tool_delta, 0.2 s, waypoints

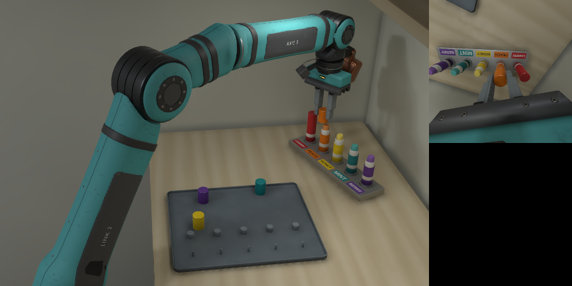R 288 680 1314, 0 100 0, -68 0 73, 26. Camera 823, 0 51 86, 100 0 0

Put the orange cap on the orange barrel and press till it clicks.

R486496506500499501474
